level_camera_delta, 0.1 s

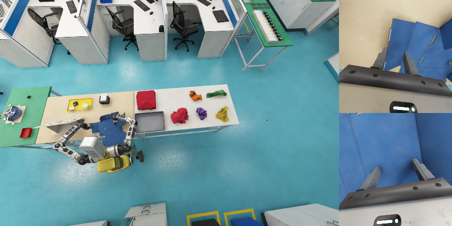R -731 1664 460, -40 91 -13, -30 0 95, 84. L -998 1626 364, 17 98 6, 94 -18 30, 42. Base. Camera 1682, 3 94 34, 100 -4 0

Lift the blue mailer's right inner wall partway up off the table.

R502515502500502499500 L503501501501500498498 B500500500
